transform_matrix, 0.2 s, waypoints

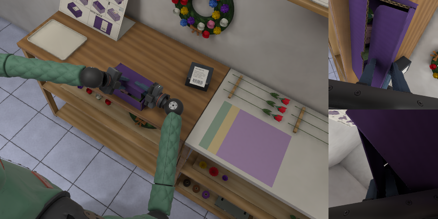R 753 23 909, 10 99 -2, -44 3 -90, 10. L 726 74 919, 64 -32 -70, 72 -7 69, 33. Base. Camera 83 -366 1987, 49 17 -85, 47 -88 10
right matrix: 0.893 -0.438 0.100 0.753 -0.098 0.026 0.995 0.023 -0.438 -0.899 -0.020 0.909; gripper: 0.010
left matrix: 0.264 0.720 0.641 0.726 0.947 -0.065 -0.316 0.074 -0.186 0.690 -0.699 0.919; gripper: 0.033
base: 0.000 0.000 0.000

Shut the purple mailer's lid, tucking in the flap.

right matrix: 0.895 -0.437 0.092 0.752 -0.088 0.029 0.996 0.023 -0.438 -0.899 -0.013 0.909; gripper: 0.000
left matrix: 0.266 0.719 0.642 0.727 0.946 -0.066 -0.318 0.074 -0.186 0.692 -0.697 0.918; gripper: 0.032
base: 0.000 0.000 -0.001
